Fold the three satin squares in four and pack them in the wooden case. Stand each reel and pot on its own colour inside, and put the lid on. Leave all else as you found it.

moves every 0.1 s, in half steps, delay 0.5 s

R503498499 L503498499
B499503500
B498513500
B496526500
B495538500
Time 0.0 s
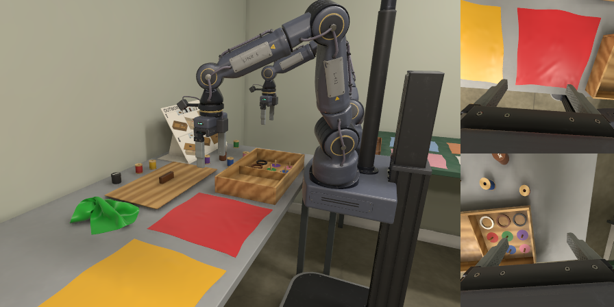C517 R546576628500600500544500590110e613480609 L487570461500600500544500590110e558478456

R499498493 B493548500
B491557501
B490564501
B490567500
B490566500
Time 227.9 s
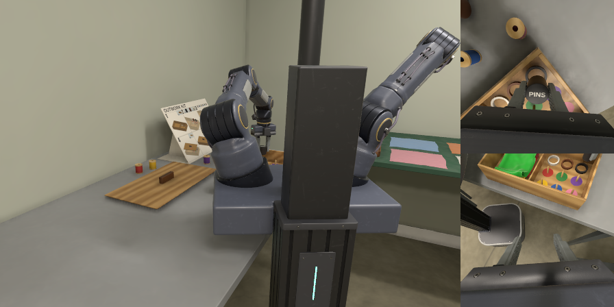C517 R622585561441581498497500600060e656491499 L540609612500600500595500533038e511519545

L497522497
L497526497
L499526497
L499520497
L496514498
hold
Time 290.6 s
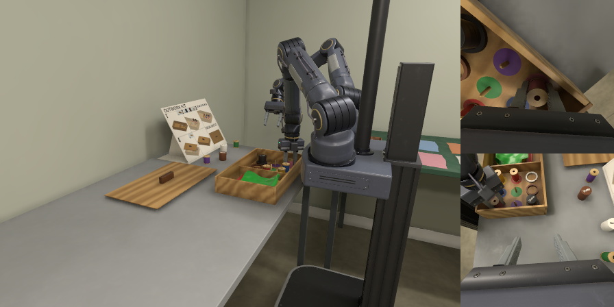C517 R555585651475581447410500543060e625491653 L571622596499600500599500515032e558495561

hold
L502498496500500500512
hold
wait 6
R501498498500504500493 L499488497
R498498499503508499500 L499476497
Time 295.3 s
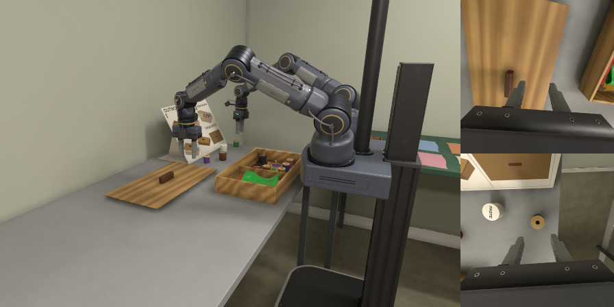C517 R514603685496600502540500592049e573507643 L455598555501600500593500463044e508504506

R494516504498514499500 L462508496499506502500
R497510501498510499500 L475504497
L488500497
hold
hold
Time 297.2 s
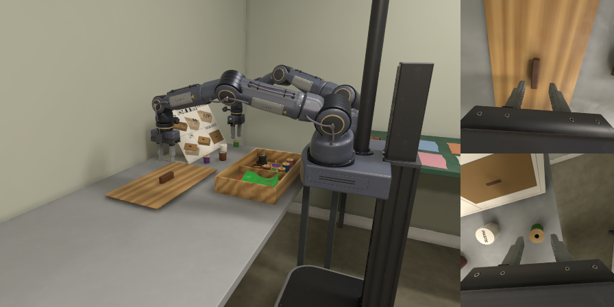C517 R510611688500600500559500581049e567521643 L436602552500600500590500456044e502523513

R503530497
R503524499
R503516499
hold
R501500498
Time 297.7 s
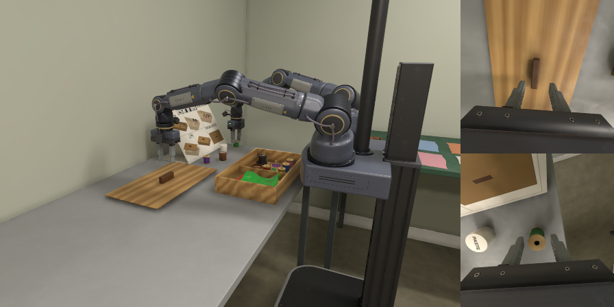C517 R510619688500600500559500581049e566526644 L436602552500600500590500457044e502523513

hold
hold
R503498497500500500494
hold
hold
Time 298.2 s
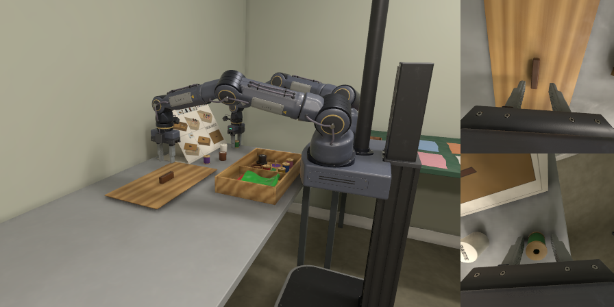C517 R510625688500600500559500580049e565530644 L436602552500600500590500456044e502523513

hold
R501498498500500500494
hold
R501498498500500500494
R503498499
R503498499500500500494
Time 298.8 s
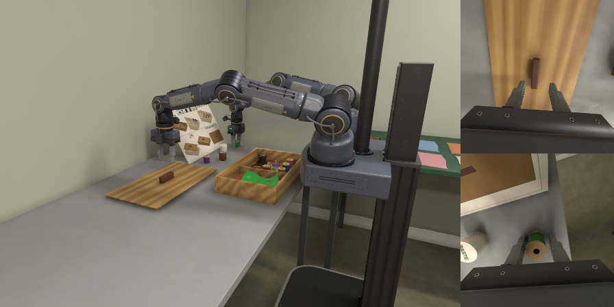C517 R510625688500600500559500580043e565529644 L436602552500600500590500457044e502523513

hold
hold
hold
R503484497
R503468497500498500500
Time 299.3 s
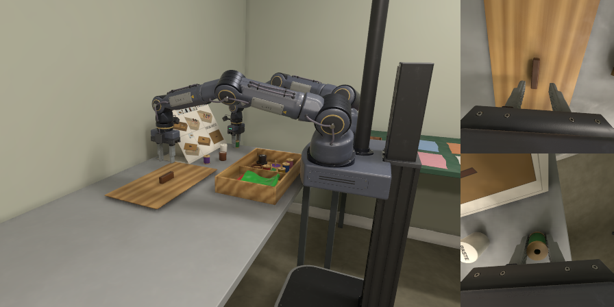C517 R510625688500600500559500580032e565530644 L436602552500600500590500456044e502523513

R502448496
R504440495500498500500
R505442494500498500500
R506448492500496500500
R511460481500490500500
R517468468500484500500
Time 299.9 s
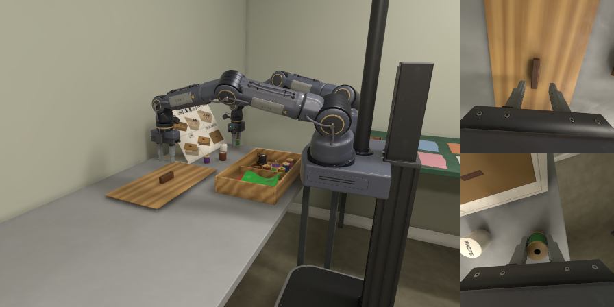C517 R510621688500600500559500581032e565527644 L436602552500600500590500456044e502523513

R522470446500480500500
R527474426498478499500
R534476410498478499500
R539478399500480500500
R542480394500480500500
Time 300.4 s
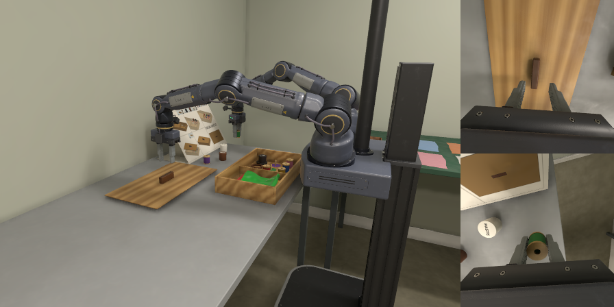C517 R512608685500600500554500584032e568516643 L436602552500600500590500457044e502523513

R542484392498480499500
R541490396498480499500
R540494397500480500500
R537496405501480498500
R537498405499480497500
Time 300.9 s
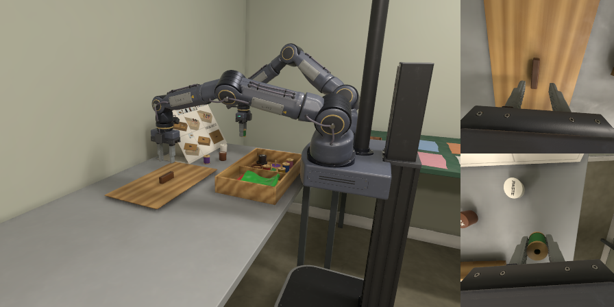C517 R519602664499600501538500593032e574497636 L436602552500600500590500457044e502523513

R538502403498480499500
R539502399500480500500
R540502397500480500500
R538502401500480500500
R538506407498480499500
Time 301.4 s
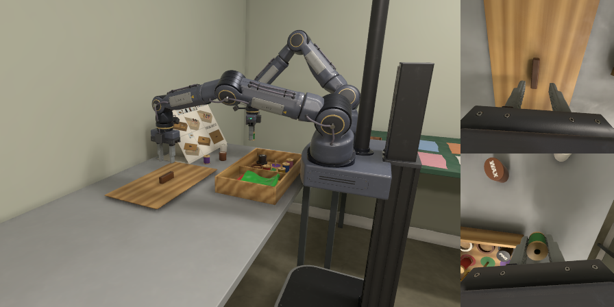C517 R529600638500600501520499598032e580483626 L436602552500600500590500456044e502523513

R536506411498480499500
R532508420500480500500
R528508429500482500500
R524510443498484499500
R520514456497488501500
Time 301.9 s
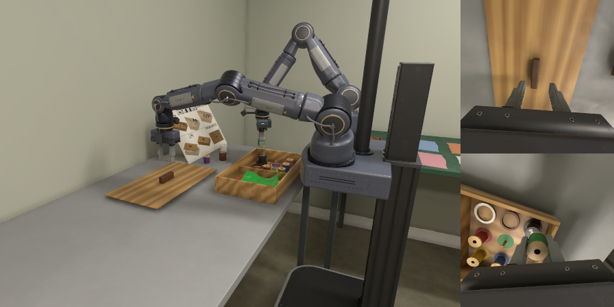C517 R539601612500600501502499600032e581477615 L436602552500600500590500457044e502523513

R516522465
R512528473500498500500
R509526480
R508520488
R504510495
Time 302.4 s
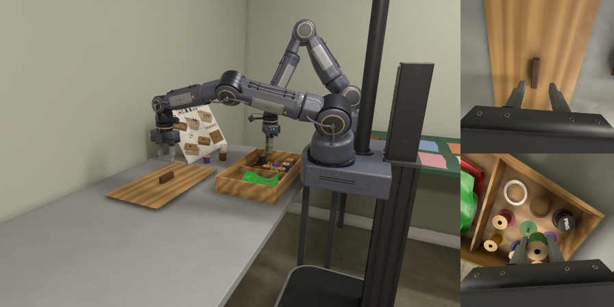C517 R546604594500600500486500599032e579475605 L436602552500600500590500456044e502524513

hold
R502500501
hold
hold
R502502501
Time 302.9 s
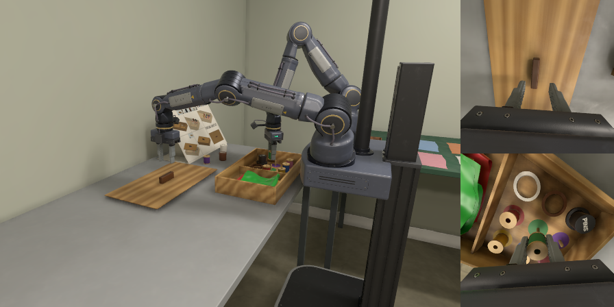C517 R548610589500600500484500599032e573477599 L436602552500600500590500456044e502524513

R501508503
R501510503
R501510503
R501510503
R502510501
R503510499
R503510499
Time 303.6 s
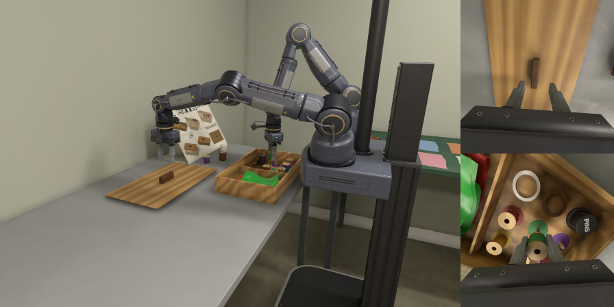C517 R548612589500600500484500599032e572478599 L436602552500600500590500457044e502523513

R502510501
R502510501
R502510501
R502510501
R502510501
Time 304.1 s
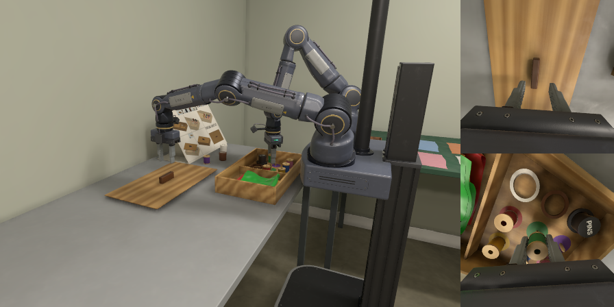C517 R548615589500600500484500599032e569481598 L436602552500600500590500456044e502523513

R503512499
R503512499
R502510501502500501500
R502510501
R503510499
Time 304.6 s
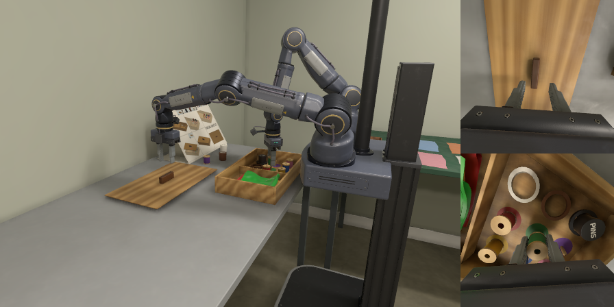C517 R548617589500600500484500599032e567483597 L436602552500600500590500457044e502523513

R503510499
R502510501
R502510501
R502510501
hold
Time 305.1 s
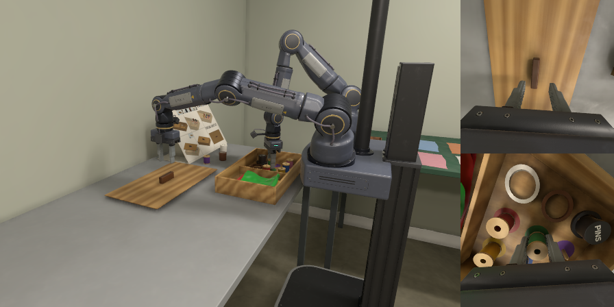C517 R548621589500600500484500599032e564485595 L436602552500600500590500457044e502523513

R502498501
hold
hold
R503500499
hold
hold
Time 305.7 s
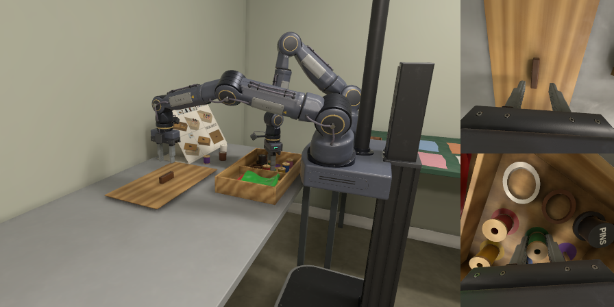C517 R548623589500600500484500599032e562487595 L436602552500600500590500457044e502523513

R503500499500500500514
hold
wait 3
R502498501
hold
hold
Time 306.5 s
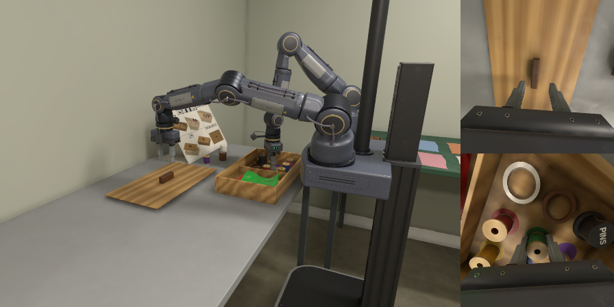C517 R548623589500600501485499599032e562487594 L436602552500600500590500456044e502523513

hold
hold
hold
R504500502
R503500503
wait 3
R503488499
R503476499
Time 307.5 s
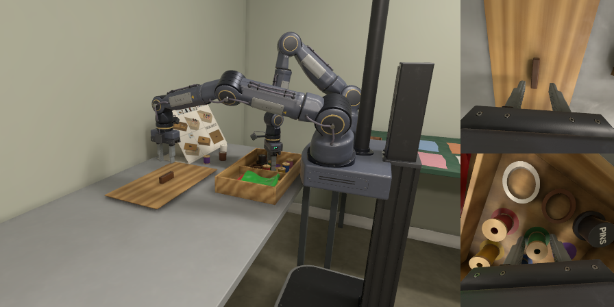C517 R548623589500600501484499599046e562487594 L436602552500600500590500456044e502523513

R503462499
R503454499
R501450498497500501500
R498454499
R489458504500504500500
R477458507500506500500
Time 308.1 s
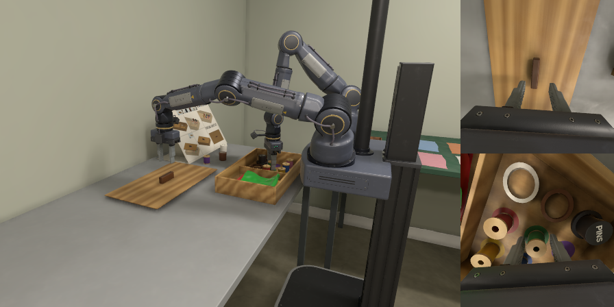C517 R548620590500600501485499599046e564485595 L436602552500600500590500456044e502523513

R456464515500508500500
R436472524500508500500
R426484528500510500500
R422494531500512500500
R415500532500514500500
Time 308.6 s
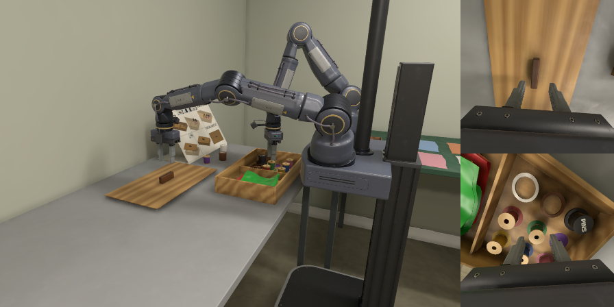C517 R547609590500600500485500599046e574477600 L436602552500600500590500456044e502524513

R407500535500516500500
R400500536500514500500
R399500538500514500500
R398502537501514503500
R398500537501516503500
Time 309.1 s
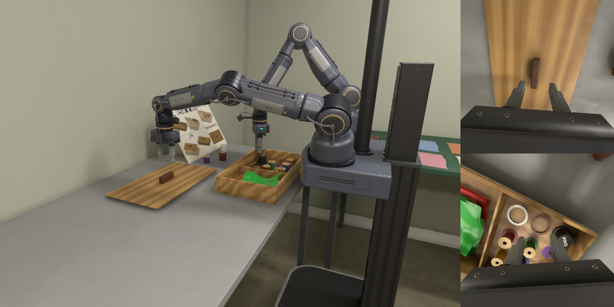C517 R531603595500600500494500600046e573479605 L436602552500600500590500456044e502524513

R406500534499514502500
R413500533499514502500
R423502529502514501500
R434504525502514501500
R443508520501510503500
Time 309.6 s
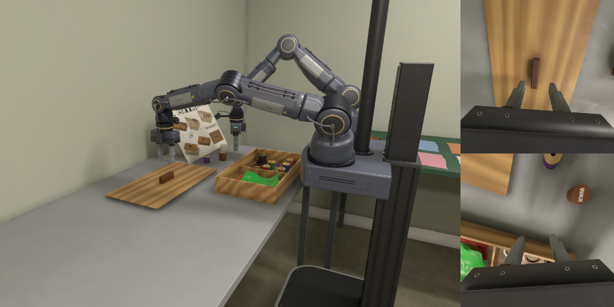C517 R505603605500600500507500600046e562491608 L436602552500600500590500457044e502523513

R452514518499508502500
R463522514
R468528512500504500500
R476526509
R486520507
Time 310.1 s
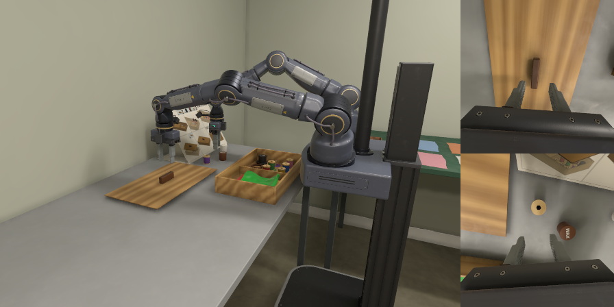C517 R483604612501600500520500598046e552507608 L436602552500600500590500456044e502523513

R495510502501502503500
hold
hold
hold
R502504501
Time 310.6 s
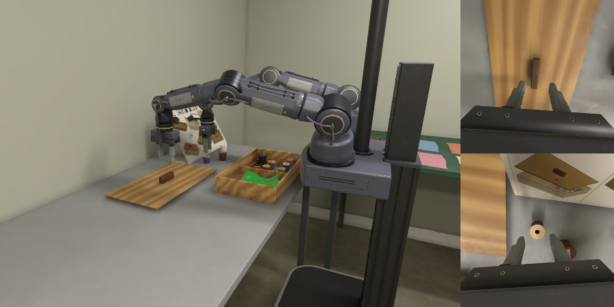C517 R473610616501600499524500597046e546523607 L436602552500600500590500456044e502523513

R504512502
R504520502
R504526500500498500500
R503530499
R504530500
